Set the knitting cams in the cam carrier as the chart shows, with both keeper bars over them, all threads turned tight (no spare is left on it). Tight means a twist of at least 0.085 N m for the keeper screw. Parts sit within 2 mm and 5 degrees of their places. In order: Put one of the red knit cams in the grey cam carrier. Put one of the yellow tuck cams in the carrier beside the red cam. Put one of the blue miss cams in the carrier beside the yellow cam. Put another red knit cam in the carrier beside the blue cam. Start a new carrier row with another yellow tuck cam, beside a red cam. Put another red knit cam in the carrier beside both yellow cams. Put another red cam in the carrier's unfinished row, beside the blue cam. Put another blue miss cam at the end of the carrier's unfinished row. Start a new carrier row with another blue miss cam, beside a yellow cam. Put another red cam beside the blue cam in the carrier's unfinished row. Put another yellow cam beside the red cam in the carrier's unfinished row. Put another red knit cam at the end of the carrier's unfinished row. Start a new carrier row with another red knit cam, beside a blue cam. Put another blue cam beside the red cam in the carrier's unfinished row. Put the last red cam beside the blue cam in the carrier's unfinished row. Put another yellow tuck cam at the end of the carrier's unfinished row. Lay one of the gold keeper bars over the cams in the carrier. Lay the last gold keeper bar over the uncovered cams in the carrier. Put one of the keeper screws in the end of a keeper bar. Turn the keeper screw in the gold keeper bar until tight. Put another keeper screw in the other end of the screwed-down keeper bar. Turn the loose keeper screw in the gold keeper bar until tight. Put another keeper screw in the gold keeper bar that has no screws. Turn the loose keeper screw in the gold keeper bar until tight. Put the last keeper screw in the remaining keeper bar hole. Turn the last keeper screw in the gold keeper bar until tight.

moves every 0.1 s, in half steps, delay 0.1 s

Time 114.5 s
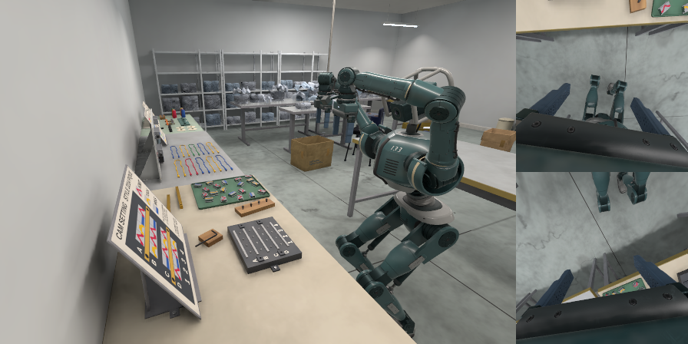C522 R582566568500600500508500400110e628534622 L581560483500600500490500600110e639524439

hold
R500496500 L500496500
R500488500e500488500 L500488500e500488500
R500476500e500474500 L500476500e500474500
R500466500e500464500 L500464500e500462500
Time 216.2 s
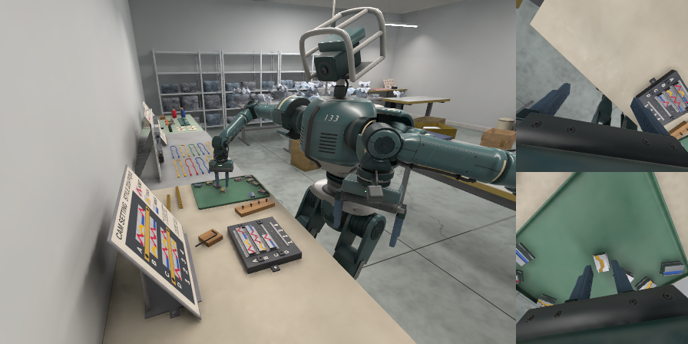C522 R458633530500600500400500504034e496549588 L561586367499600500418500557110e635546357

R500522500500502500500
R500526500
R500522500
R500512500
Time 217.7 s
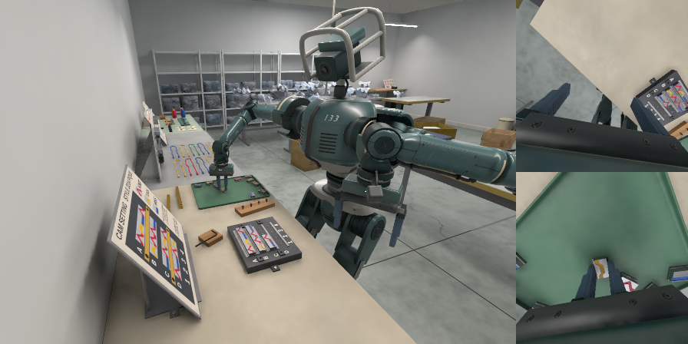C522 R458638531500600500400500505021e494550587 L561586367499600500418500557110e635546357

R501474498
R503452492
R509438480500498500500
R526452447500492500500
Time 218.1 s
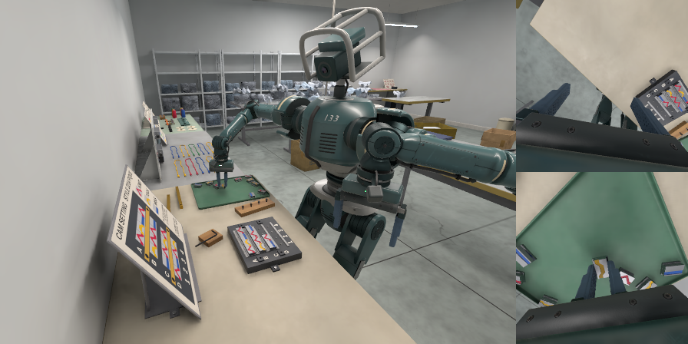C522 R459629528500600500400500505021e497549588 L561586367499600500418500557110e635546357

R543476415500488500500
R552492393500486500500e428508449
R558498382501486498500e413506425
R559500378500486500500e408502408
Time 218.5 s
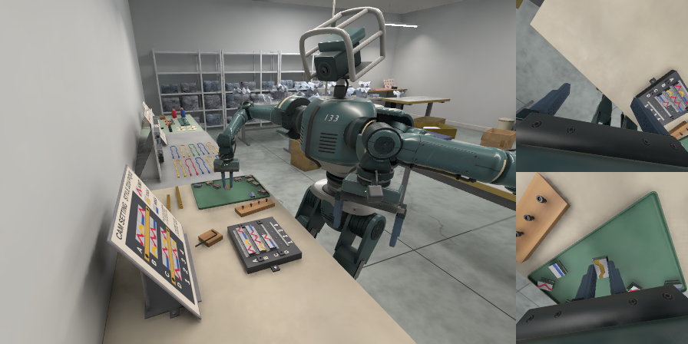C522 R468626510499600500400500496021e488550582 L561586367499600500418500557110e635546357

R559500378498484499500
R559500380498484499500
R561500379500484500500
R559500378500486500500
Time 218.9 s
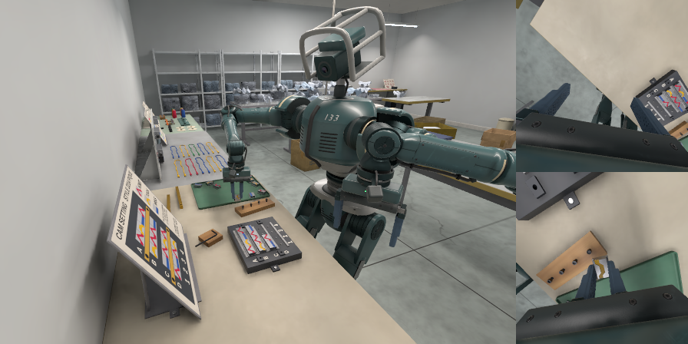C522 R481626484499600501401499484021e469552559 L561586367500600500418500557110e635546357

R559498378499486497500e462510353
R559498378499484497500
R559498378500484500500
R560500383500484500500
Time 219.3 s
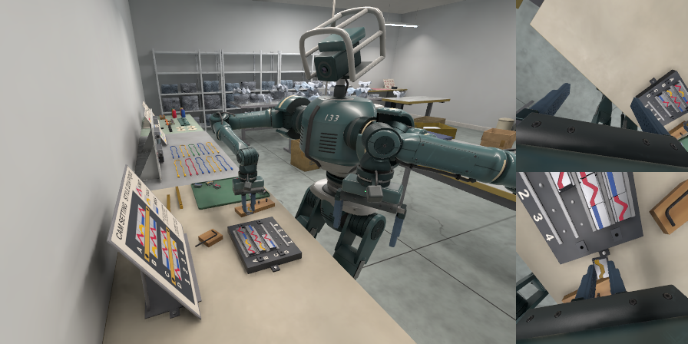C522 R494626457500600501404500473021e461555526 L561586367500600500418500557110e635546357

R555500392498486499500
R540502418497490501500
R523508451497494501500
R509512478498496499500
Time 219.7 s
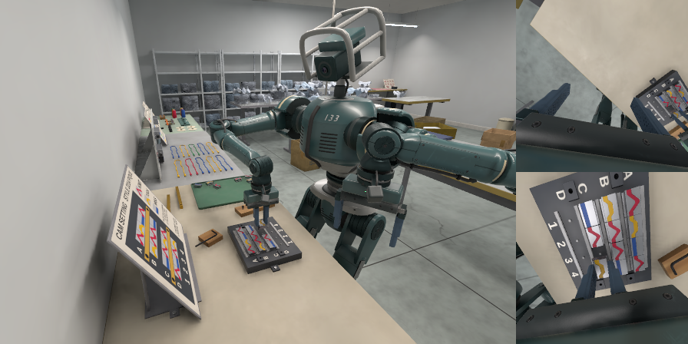C522 R504626437499600501406499465021e464558500 L561586367499600500418500557110e635546357

R502514494
hold
R500502500
hold
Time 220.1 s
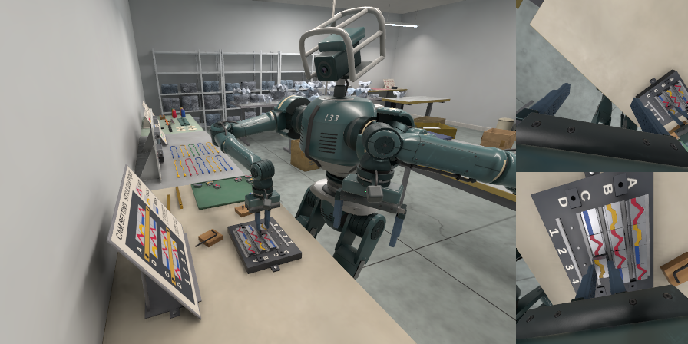C522 R505629435499600501407499464021e465559497 L561586367499600500418500557110e635546357

R500500500
hold
R500504500
R500510500
R500514500
R501516498
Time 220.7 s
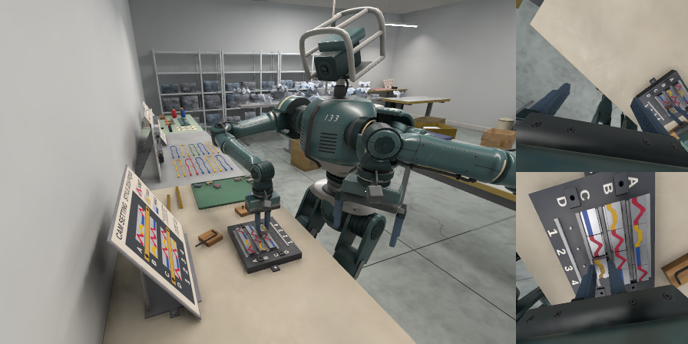C522 R505630435499600501407499464021e466560497 L561586367499600500418500557110e635546357

R501514498
R500510500
R500506500
R500506500
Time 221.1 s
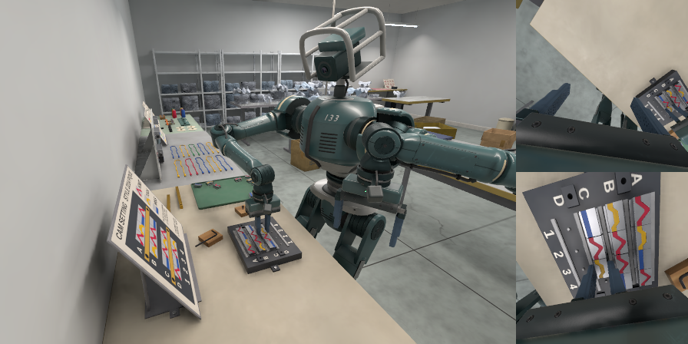C522 R505633435499600501407499464021e466562496 L561586367499600500418500557110e635546357

hold
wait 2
R500502500500500500510
R500502500500500500505
hold
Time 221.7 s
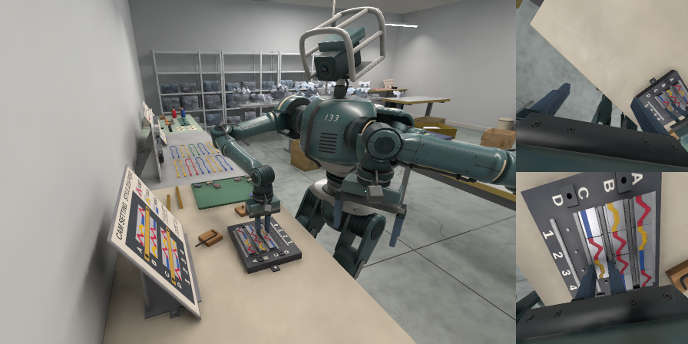C522 R505633435499600500407499464022e466562496 L561586367499600500418500557110e635546357

hold
hold
hold
R500494500
R500484500
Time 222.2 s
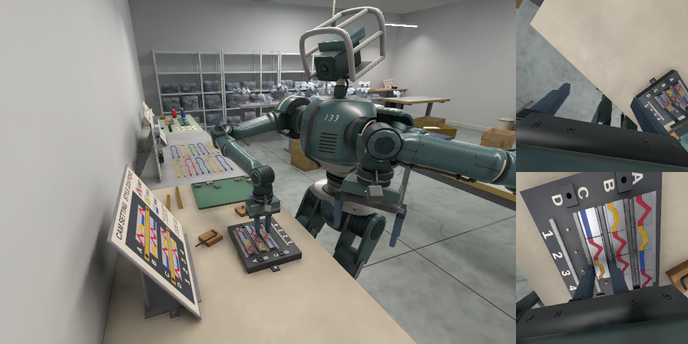C522 R505634435499600501407499464026e466562496 L561586367499600500418500557110e635546357

R496474505
R494470513
R483476532500496500500
R466488565500492500500e479480569
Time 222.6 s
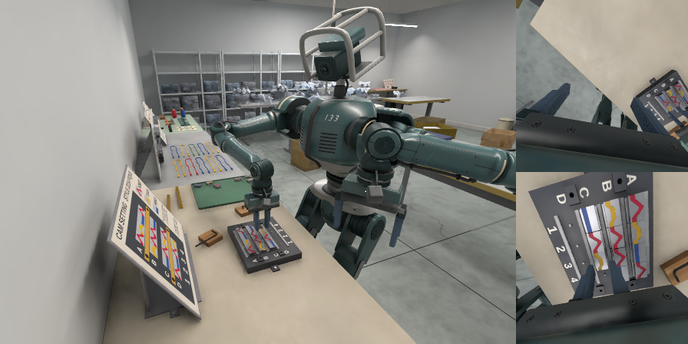C522 R504628437499600500407499463026e465560498 L561586367499600500418499557110e635546357

R451498591500490500508e476480604
R443500608500488500500e484484623
R441500615500486500500e495480635
R441500615500486500500
